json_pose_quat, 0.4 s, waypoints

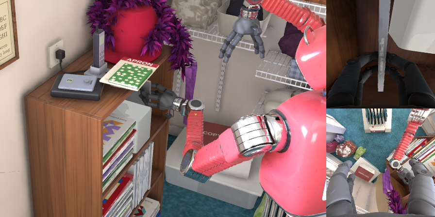R 470 46 477, 0 0 -100, 0 100 0, 126, tips 18 -74 147, 18 74 147, -18 74 147, -18 -74 147. L 753 306 206, 75 66 5, -65 75 -10, 5, tips 19 11 145, 18 -9 145, -18 -10 145, -18 11 146. Camera -958 980 1263, 78 -35 -52, -37 -93 7
{"right": {"position": [0.470, 0.046, 0.477], "rotation": [0.001, 0.000, -1.000, 0.000], "gripper": 0.126, "thumb": [0.018, -0.074, 0.147], "index": [0.018, 0.074, 0.147], "middle": [-0.018, 0.074, 0.147], "ring": [-0.018, -0.074, 0.147]}, "left": {"position": [0.753, 0.306, 0.206], "rotation": [0.691, -0.274, 0.631, 0.222], "gripper": 0.005, "thumb": [0.019, 0.011, 0.145], "index": [0.018, -0.009, 0.145], "middle": [-0.018, -0.010, 0.145], "ring": [-0.018, 0.011, 0.146]}}

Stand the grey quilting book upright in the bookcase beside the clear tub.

{"right": {"rotation": [0.000, 0.000, -1.000, 0.000]}, "left": {"position": [0.753, 0.307, 0.207], "rotation": [0.693, -0.273, 0.627, 0.227], "gripper": 0.000, "thumb": [0.018, -0.019, 0.126], "index": [0.018, 0.036, 0.106], "middle": [-0.018, 0.034, 0.108], "ring": [-0.018, -0.030, 0.117]}}
